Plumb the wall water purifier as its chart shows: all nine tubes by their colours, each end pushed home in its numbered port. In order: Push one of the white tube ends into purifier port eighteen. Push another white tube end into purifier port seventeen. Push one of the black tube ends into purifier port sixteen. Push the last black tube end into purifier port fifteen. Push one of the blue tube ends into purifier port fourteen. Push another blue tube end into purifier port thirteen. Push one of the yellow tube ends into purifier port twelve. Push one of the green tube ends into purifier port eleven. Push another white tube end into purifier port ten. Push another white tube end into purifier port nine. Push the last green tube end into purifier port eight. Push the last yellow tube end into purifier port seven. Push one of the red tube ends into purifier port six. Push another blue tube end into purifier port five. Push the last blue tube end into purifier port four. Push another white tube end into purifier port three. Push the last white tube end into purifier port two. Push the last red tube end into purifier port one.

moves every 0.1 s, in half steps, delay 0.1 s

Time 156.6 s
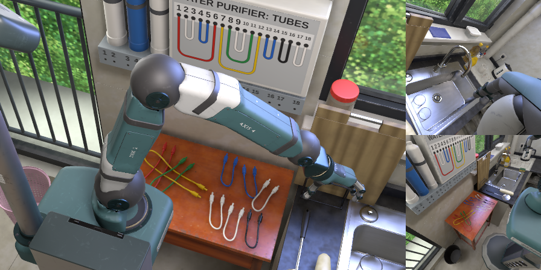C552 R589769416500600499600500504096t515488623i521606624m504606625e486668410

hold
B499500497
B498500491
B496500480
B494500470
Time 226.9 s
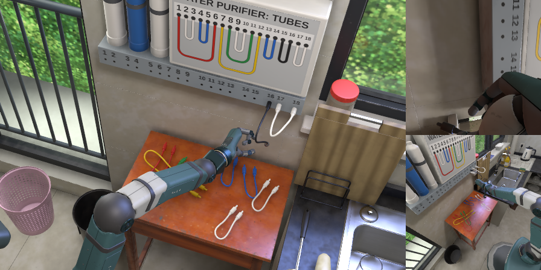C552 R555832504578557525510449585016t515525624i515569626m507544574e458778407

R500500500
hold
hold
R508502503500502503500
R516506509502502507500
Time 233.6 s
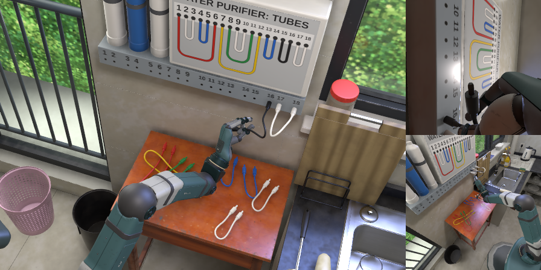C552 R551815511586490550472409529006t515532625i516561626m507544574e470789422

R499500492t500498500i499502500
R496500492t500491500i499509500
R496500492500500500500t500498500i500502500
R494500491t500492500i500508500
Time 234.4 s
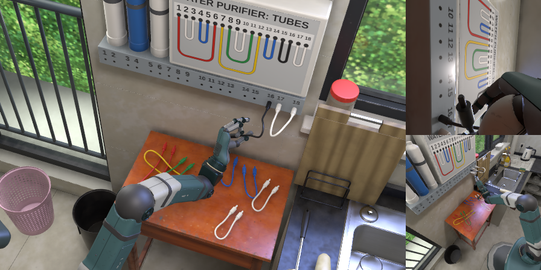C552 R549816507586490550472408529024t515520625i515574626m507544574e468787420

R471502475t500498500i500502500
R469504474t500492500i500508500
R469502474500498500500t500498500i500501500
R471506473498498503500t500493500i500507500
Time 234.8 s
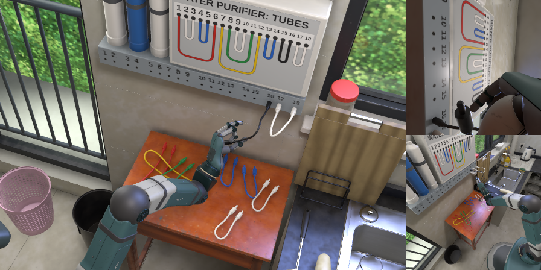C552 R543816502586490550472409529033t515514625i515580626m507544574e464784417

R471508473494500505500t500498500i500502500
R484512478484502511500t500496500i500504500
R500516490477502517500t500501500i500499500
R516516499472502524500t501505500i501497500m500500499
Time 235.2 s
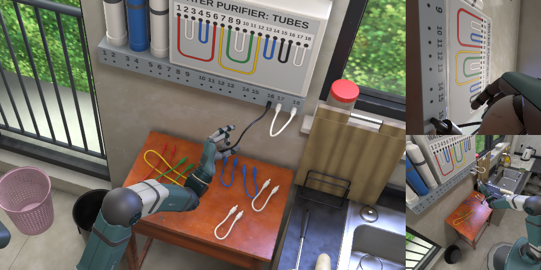C552 R538818498586496551476409534038t515510625i515583626m507544574e461781413

R525516507469502527500t500501500i500499500m499500500
R532516511471504525500t500501500i500499500
R533516513471504525500t500509499i500490499m500500498
R534516515472504524500t500503500i500495500m501500500
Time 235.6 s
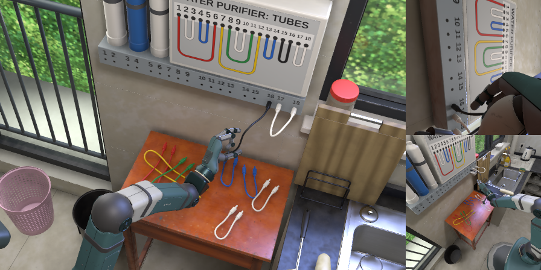C552 R543822499586520547492415552036t515512625i515582626m506544574e456777407

R534512515472502524500t500504500i500495500
R534514515472502524500t500501500i500498500m500500501
R534514515471502525500t501509498i501490498m500500499
R534516515473502525500t500505500i500496500m499500500
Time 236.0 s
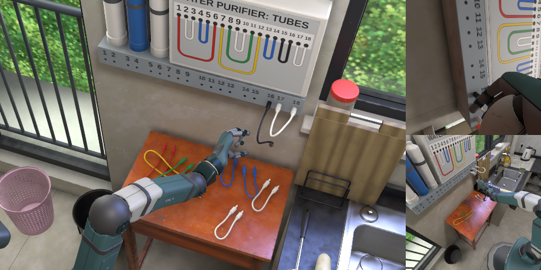C552 R549827502581543539507426567027t515517625i515575626m507544574e455776405

R534514515475502523500t500504500i500497500
R528512513478502519500t500499500i500501500m500500501
R518506509485500514500t501508498i501491498m500500499
R509504504491500508500t500501500i500499500m500500501
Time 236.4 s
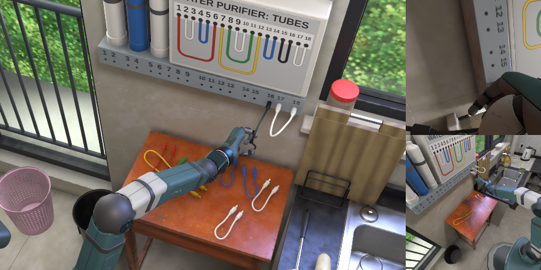C552 R556830504573562529519441579019t515523624i516570625m506544574e458778407

R503502502t500509499i500492499m500500499
Rt499498501i499504501m500500501
hold
hold
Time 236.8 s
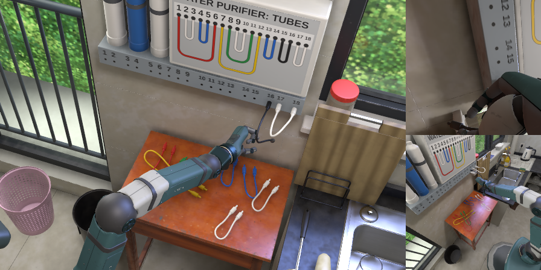C552 R557831505571566526521445581010t516529623i516564624m506544573e459778407

hold
hold
hold
hold
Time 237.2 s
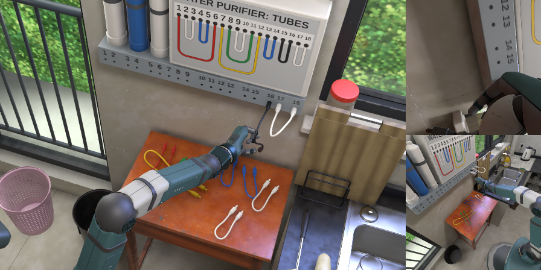C552 R557831505571566526521445581016t515525624i515569625m506544574e459778407

hold
hold
hold
hold
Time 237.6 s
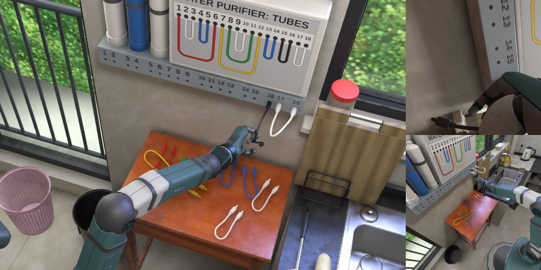C552 R557831505571566526521445581016t515525624i515569625m506544574e459778407

hold
hold
hold
hold
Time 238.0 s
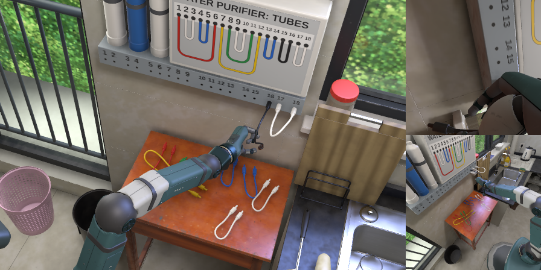C552 R557831505571566526521445581016t515525624i515569625m506544574e459778407

hold
hold
hold
hold
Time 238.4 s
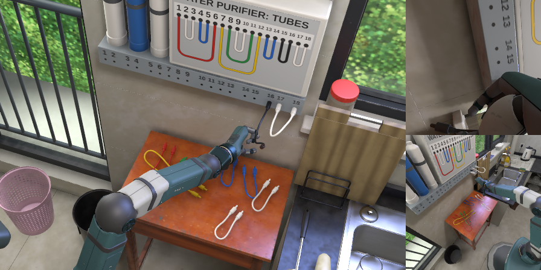C552 R557831505571566526521445581016t515525624i515569625m506544574e459778407

hold
hold
R506502505498500503500
R511506508496502509500
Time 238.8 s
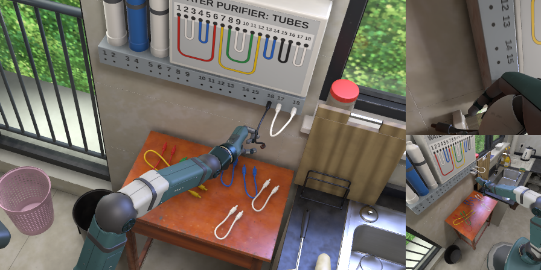C552 R557831505571566526521445581016t515525624i515569625m506544574e459778407

R520512513495502514500
R525516517492504517500
R530518523491504521500
R532522524490504523500
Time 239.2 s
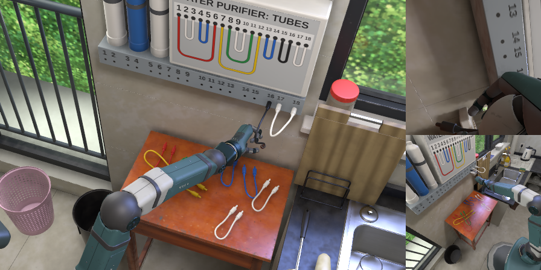C552 R560833507565572522527450583017t515525624i515569625m506544574e462780410

R530524520492504517500
R526526515497504510500
R521524509
R516520505
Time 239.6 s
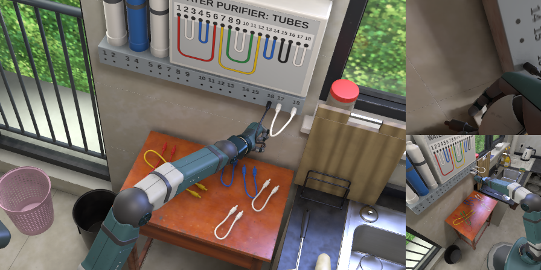C552 R566839511556581517535458584017t515525624i515569625m506544574e468785416

R509512502500500500500
hold
hold
hold
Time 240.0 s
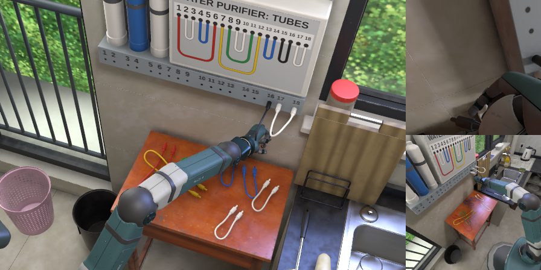C552 R568842511556581516536459584017t515525624i515569625m506544574e470787417

R492498497
R488496496t500503500i500497500
R489496494t500505499i500496499m500500499
R497498498t500503500i500497500m500499500
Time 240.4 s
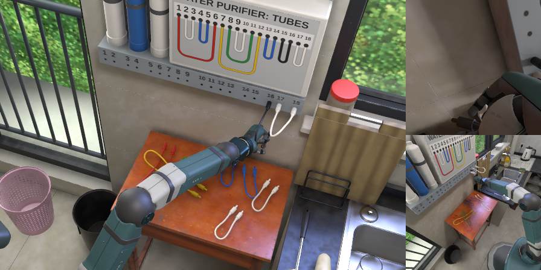C552 R567841511556581517535459584015t515526624i515568625m506544574e469786417

R500500500t500505499i500496499m500500499
Rt500500501i500500501m500500501
Rt500504499i500496499m500500499
Rt500502501i500498501m500500501
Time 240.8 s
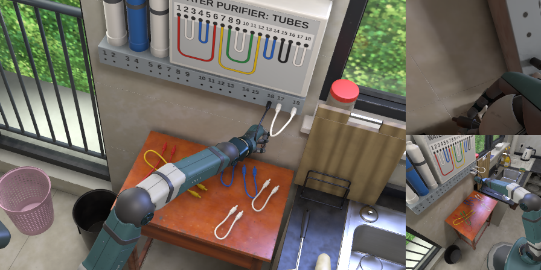C552 R567841511556581517535459584010t515529624i516565625m506543574e469786416

Rt500503500i500496500
Rt500502501
Rt500504500i500495500
Rt500504500
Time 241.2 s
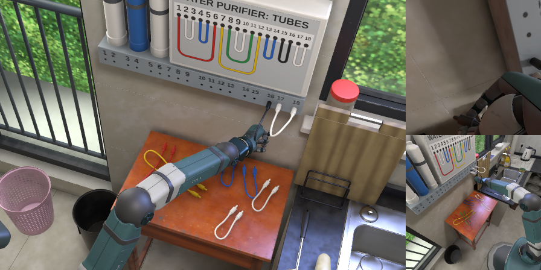C552 R567841511556581517535459584004t515533625i516561625m506543574e469786416

Rt500501500i500499500
Rt500508498i501493498m500500499
Rt501514496i502487496m500500497
Rt502519494i503483494
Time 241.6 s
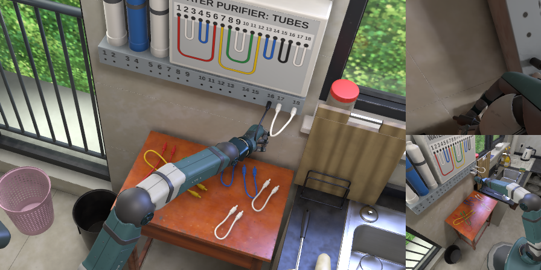C552 R567841511556581517535459584002t515535625i516559625m506543574e469786416

Ri503483494m500500497
Rt502518493i503483493m500500497
Rt502519493m500500497
Ri503482493m500500497
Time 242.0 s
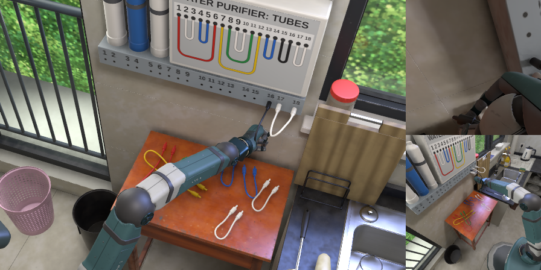C552 R567841511556581517535459584000t515536624i516558625m506544571e469786416

Rm500500497
Rm500500497
Rm500500497
Rm500500497
hold
Rm500500497
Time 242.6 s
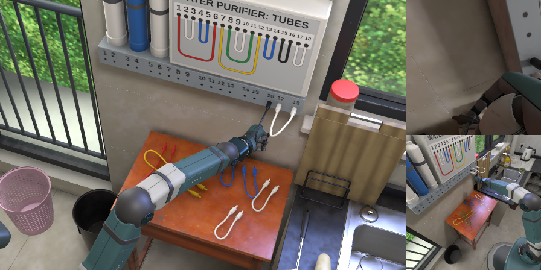C552 R567841511556581517535459584001t515536624i516558625m506544566e469786416

hold
hold
R494494498505498494500t502522491i504479491m500501499
R488486496510498487500t503527488i505474488
R479476494517498480500t503528488i505473487
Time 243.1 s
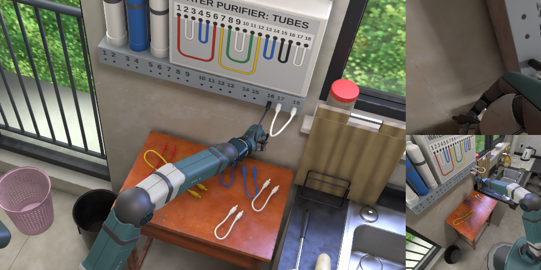C552 R566840511558579519534456583000t515536624i516558625m507545563e468786416

R473468492524498475500
R464460491531496469500
R460452490538496463500t503518492i503482491
R459448494544496458500t501498502i499502502m500498512
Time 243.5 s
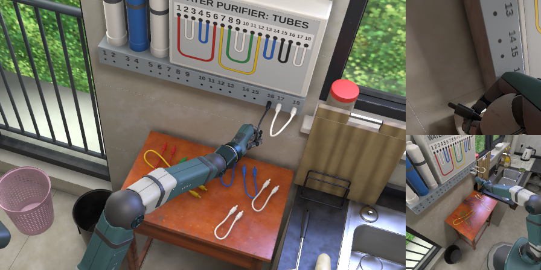C552 R560832510571562533522436574000t514544622i517551623m507545563e463781412

R462446501549496455500t501498503
R469448511551496453500t501500502i499500502
R477450520551496453500t501504501i500497500
R486464522541496463500t501506500i501494499
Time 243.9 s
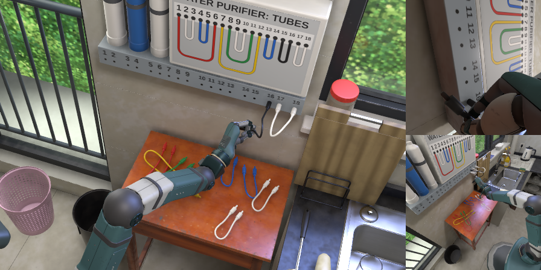C552 R554820511584523550495413549000t514541625i516554626m507543574e462781413

R493482512i501493498
Rt502512495i502486495m500500498
R499498502501500498500t503525490i505474489m500500497
Rt504532485i507467483m500500497
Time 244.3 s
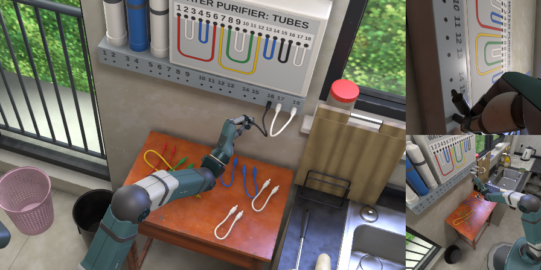C552 R552815513585506553484408536000t515544625i516552626m507543574e466786418

Rm500500497
Rm500500497
Rt504530486i506470484
R500500497502500501500t503520492i504480491m499500500
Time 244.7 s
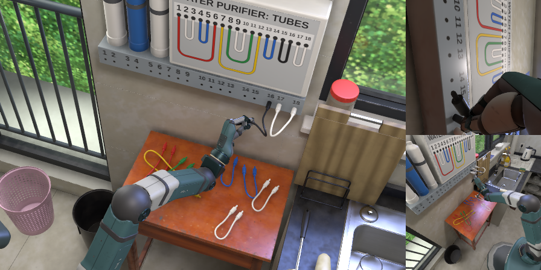C552 R552815513585505553483408536000t515544625i516552626m507543570e467786419

R499500494t501503497i501495497m500500503
R498500493t500491499i499508500m500500505
R498500493i499507500
Rt501487500i499512500
